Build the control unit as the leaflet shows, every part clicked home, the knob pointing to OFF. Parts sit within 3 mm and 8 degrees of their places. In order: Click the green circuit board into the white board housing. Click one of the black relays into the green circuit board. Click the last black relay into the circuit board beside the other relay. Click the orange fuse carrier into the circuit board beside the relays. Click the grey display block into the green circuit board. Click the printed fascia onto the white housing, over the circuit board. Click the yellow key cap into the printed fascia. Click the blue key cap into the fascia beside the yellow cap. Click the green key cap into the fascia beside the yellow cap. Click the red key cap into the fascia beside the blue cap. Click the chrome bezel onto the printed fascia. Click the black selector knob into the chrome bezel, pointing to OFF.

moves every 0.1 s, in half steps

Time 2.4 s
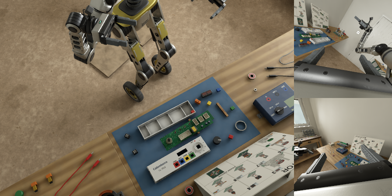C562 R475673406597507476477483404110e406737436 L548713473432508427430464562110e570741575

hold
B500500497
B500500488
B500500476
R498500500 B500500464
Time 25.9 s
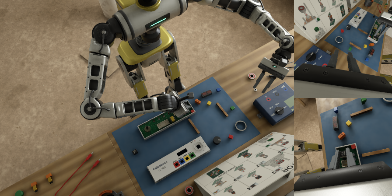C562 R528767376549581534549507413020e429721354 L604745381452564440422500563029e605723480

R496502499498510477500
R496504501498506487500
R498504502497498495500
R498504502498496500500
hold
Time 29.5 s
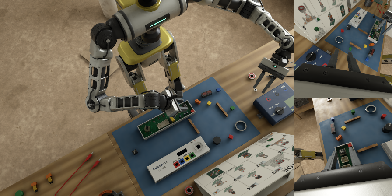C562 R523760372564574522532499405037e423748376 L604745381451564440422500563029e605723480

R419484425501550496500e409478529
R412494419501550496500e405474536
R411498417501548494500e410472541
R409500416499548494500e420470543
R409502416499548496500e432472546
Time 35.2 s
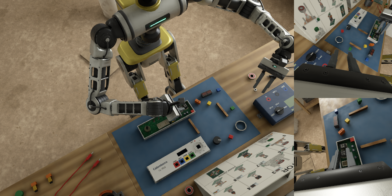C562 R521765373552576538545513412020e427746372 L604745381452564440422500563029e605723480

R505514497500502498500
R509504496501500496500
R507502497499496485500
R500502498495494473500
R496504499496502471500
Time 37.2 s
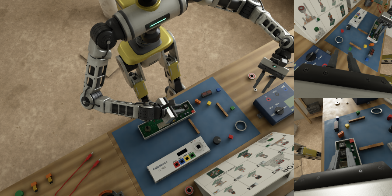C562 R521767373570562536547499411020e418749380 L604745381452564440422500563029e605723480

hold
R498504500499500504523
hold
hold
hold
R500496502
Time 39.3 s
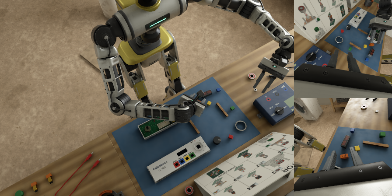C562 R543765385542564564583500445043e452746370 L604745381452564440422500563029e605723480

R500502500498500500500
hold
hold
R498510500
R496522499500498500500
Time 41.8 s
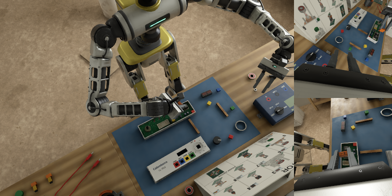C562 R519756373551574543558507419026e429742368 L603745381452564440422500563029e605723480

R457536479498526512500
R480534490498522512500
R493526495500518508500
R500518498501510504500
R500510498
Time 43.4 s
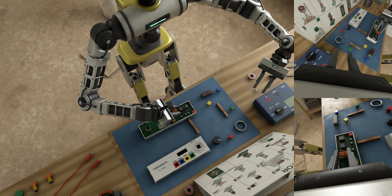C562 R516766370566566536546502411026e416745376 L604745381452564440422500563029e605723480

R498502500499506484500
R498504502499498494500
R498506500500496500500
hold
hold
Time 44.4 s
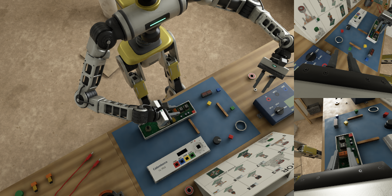C562 R516767370571561536546499411026e412746380 L603745381452564440422500563029e605723480

R498506500
R498502500
hold
hold
hold
R498502500500500502510 L500500500500500500507
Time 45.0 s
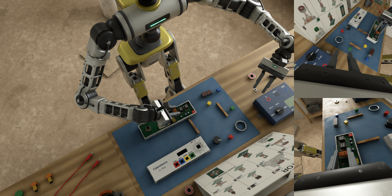C562 R516767370569563536546500411026e413746379 L604745381452564440422500563029e605723480

R498502500500500502508
hold
hold
R500496502 L496502501
R500480500 L481506504500506498500
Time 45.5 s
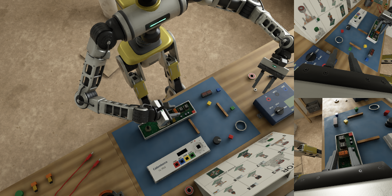C562 R515767370569563535546500411034e413746379 L603745381451564440422500563036e605723481

R500460498500502500500 L462514509500512498500
R498438489500506500500 L438522514502516500500
R494424478500510500500e502482480 L421528519502520500500
R485428460500512500500e500478478 L410530523500520500500
R479440443500512500500 L404532524500520500500
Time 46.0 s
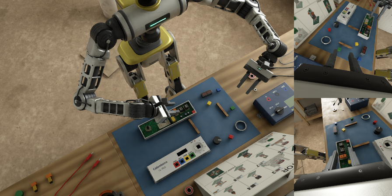C562 R514751365571563531540500408034e413742374 L586751385444565449433500574036e603726483

R474460427500510500500 L402534523500522498500
R471478419500510500500 L402532521500522498500
R470492416500512500500 L406534522502520500500
R470498416500512502500 L410530521502520500500
R468500414500512502500 L423526519500522500500
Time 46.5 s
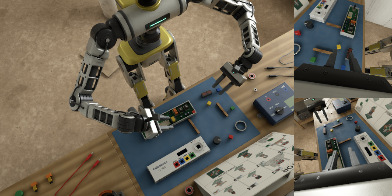C562 R506745344573564523530500405034e411736370 L560760391436566461448500586036e600732484

R468500414500512500500 L440522516500520500500
R468502414500510500500 L467520512500516498500
R470500416500510500500 L489520506500514498500
R476500428500510502500 L498514500
R480502445500508502500 L500508500
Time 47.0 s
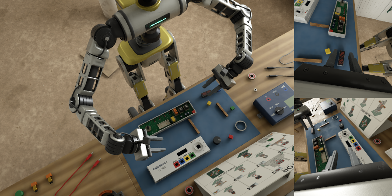C562 R499745321575564516521501402034e413732365 L551765393431567471461500592036e598735480

R488500469
R496500489
hold
hold
hold
hold
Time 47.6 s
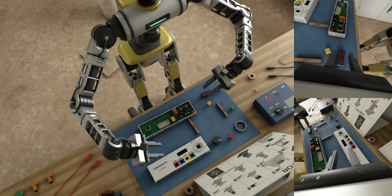C562 R497745317575564515519500402034e414731364 L551766393431567470461500592036e598735481

L500512498500500502500
L500524498502500502500
L500526500
L500522500
L500514500
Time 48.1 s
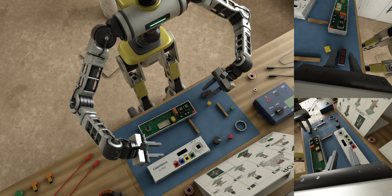C562 R497745317575564515519500402034e414731364 L551771393431566471461499592036e597736481

hold
hold
hold
L500500500500500500464
hold
hold
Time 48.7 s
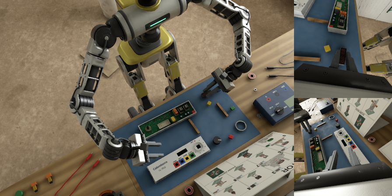C562 R497745317575564515519500402034e414731364 L551771393431566471461499592018e597737481

hold
L500490500
L500470500498500500500
L487452491
L468444477496498497500
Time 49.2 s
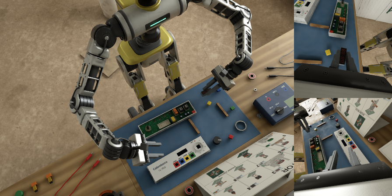C562 R497745317575564515519500402034e414731364 L550764391431566470460500592018e598735480

L447452461497498495500
L432468452497498495500
L425484446496498497500
L422494444496498497500
L422498444496498497500e457524428
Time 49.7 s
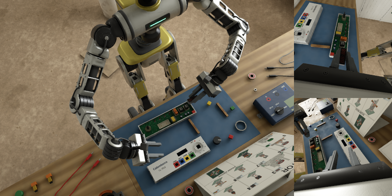C562 R497745317575564515519500402034e414731364 L531758377434568467459504591018e593738463

L422500444495496497500
L422500444495496495500
L422500444
L422502444496498497500
L421504445495498495500
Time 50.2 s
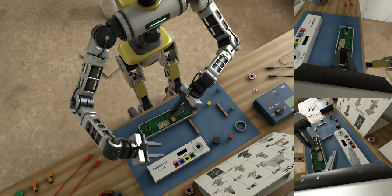C562 R497745317575564515519500402034e414731364 L509758362437569463457509590018e580742443

L430508451495498495500
L445514460496496497500
L466520475496496497500
L486520489496498497500
L498518498
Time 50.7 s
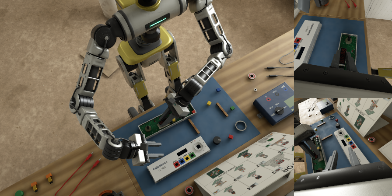C562 R497745317575564515519500402034e414731364 L499763354441570460456513589018e570742434

L500512500
hold
hold
hold
L502510500
L500516500
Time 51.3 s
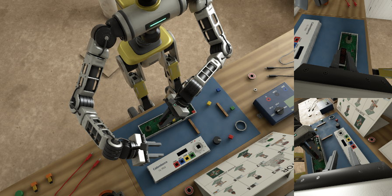C562 R497745317575564515519500402034e414731364 L499764354441570460456513589018e570743435

L493514503
L489504504
L491504502506496509500
L498504500513494519500
L500504500511502515500
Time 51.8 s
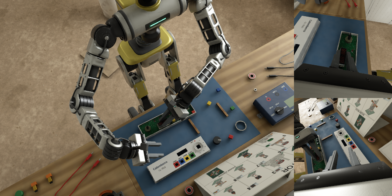C562 R497745317575564515519500402034e414731364 L498766354437567461453507588018e569744436

L500504500509510506500
L500504498505506503500
L500506498504498503500
L502506498502496500500
hold
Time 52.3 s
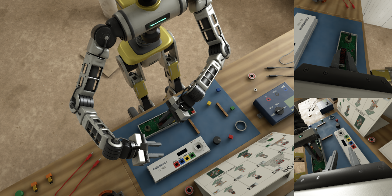C562 R497745317575564515519500402034e414731364 L498767354433566466455500589018e569744435

hold
L502524500
L502540500
L500544500
L500540500
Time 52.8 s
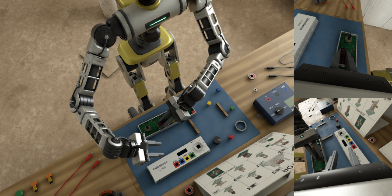C562 R497745318575564515519500402034e414730364 L498767354432564465455501589018e569744435

L502524500
L502508500
L500504500
hold
hold
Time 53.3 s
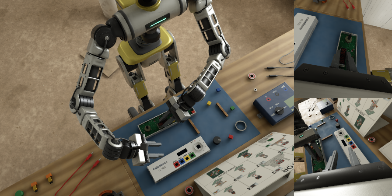C562 R497745317575564515519500402034e414731364 L498767354432565466455500589018e569744435

hold
R500500500500500500540 L500502500503498496510
R500502500500500500540 L500502500503498496509
R500502500500500500540
R500500500500500500521 L502500498
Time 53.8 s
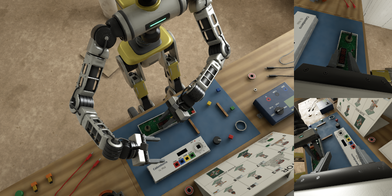C562 R497745317575564515519500402088e414731364 L498767354433566466454500589027e569744435

R500500500
hold
R500502500500504500500 L500498500
R507506495500516500500 L500480500e498500498
R514510493500530502500e491516516 L500462500500498500500
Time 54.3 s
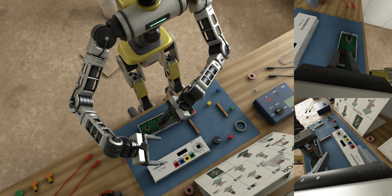C562 R498746316576565509511500401088e413731365 L498765354434567466454500589027e569744435

R518510491500544502500 L504446501500496500500
R518510489500554502500 L511440504500494500500
R515512489500556502500 L521440508500492500500
R515512489500556502500 L530446512500492502500
R515512489502556502500e509524514 L541456518500492502500
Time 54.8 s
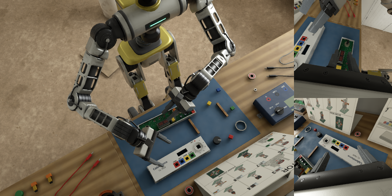C562 R503749314569566472463500407088e409735370 L503749356436566461448500586027e574740434

R512512490502558500500e526532513 L551468522500492500500
R510514490502558500500e536536511 L556478525500492500500
R510512490502558502500e549536508 L558488526500492500500
R510510490502558502500 L558496528500492502500
R508510491500556502500 L558498528500494502500
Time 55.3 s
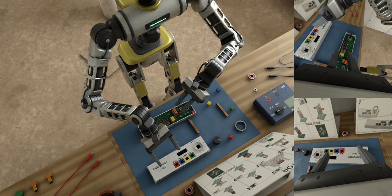C562 R506752311545568442421500439088e421744373 L519745364439566456442500581027e584739444

R507510495500550502500e542502484 L553500523500494500500
R507508495502544500500e507450446 L543500519500494500500
R503510495502542500500e497416424 L541500518500494500500
R501512496502548500500e518414428 L549502522500494500500
R503514496504554501500e550434445 L558500526500494500500
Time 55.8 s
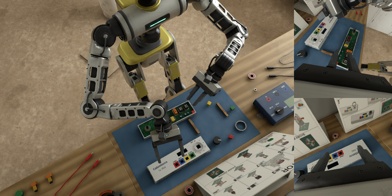C562 R507755310515568429402500479088e427732360 L532745370441565452437500578027e591739455

R506512499504558501500e571458461 L562500529500492500500
R508514502502558500500e580476475 L560502528500492500500
R508514502502556498500e581476484 L560500528500492502500
R507512504502556498500e580470487 L560500526500492502500
R507512504502556498500e580464489 L560500526500492500500
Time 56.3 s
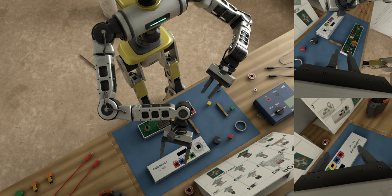C562 R509758311477570432405500532088e448723353 L548745378445565448431500573027e597735470

R509512506502556498500e581464494 L560500528500492500500
R509512506502556498500e582464500 L560500528500492500500
R511512506502556498500e582464508 L560500528500492500500
R511512506502558498500e582464516 L560500526500492500500
R509512508502554498500e579470522 L560502526500492500500
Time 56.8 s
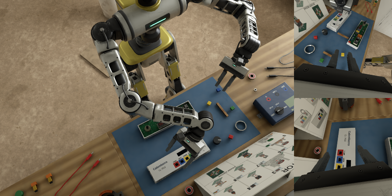C562 R512762312447571455435500576088e470713355 L565745386449565443426500567027e601730484

R505516505500544498500e562480525 L560502528500492500500
R499518504500532498500e547486520 L558500528500492500500
R498512502500518498500e524496513 L556500525500494500500
R500506500 L549500522500496502500
L528500514
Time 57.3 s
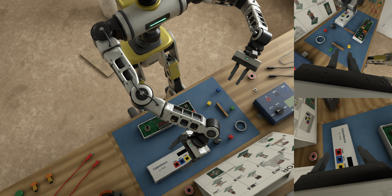C562 R512765313439572467452500588088e481710360 L579745393452564440422500563027e602724496

hold
hold
hold
hold
R500502500
R498512500
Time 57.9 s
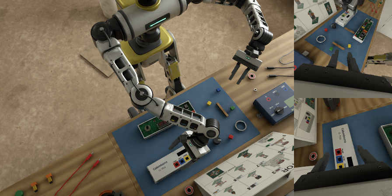C562 R512765313440572466452500588088e480710360 L579745393452564440422500563027e602723496

R498522500
R500526500
R500524500
R500514500
R500504500500498500500
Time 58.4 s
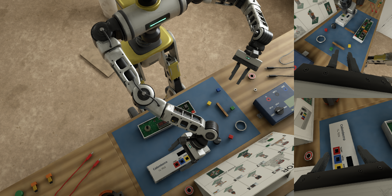C562 R512770313440572466452500588088e482713361 L579745393452564440422500563027e602723496

hold
hold
R500500500500500500460
R500500500500500500460
R500500500500500500460
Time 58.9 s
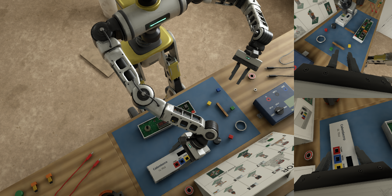C562 R512770313440572466451500587071e481713361 L579745393452564440422500563027e602723496

R500500500500500500490
R500496500500500500490
R502484498500494500490
R503468496500484500500
R503458496500464500500e449468461
R502460498502448502500e433462458
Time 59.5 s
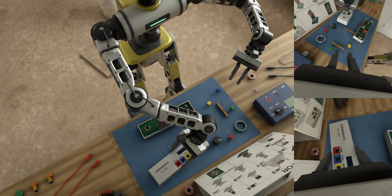C562 R513763312448572455435500576072e475709356 L579745393451564441422500563027e602723496

R501462504502442502500e430466464
R504464511502442500500e433470470
R503468515502442500500
R502472521502442500500
R503476525502442500500
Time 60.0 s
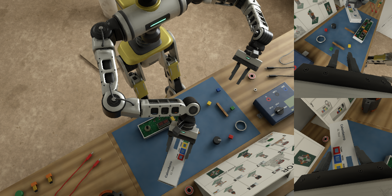C562 R513755316478572434405499530072e456701348 L579745393451564441422500563027e602724496

R502480529500442502500
R502484533500442502500
R501488537502442500500
R500492539502442500500
R500494539500442502500e430486504
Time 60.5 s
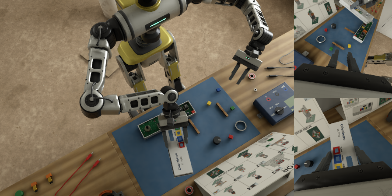C562 R513751326515573433403498475072e438697347 L579745393451564440422500563027e602724496

R500498541500440502500e431486509
R500500543500440500500
R500500543500442500500
R498498542500442502500
R497500544500442502500
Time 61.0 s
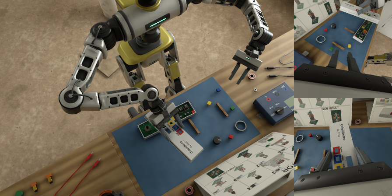C562 R513751337548573451431496428072e419694350 L579745393451564441422500563027e602723496

R497500546500442500500
R495500546500442500500
R495498546500440502500
R495500548500440502500
R493500547500440500500e477472514 Le500500502
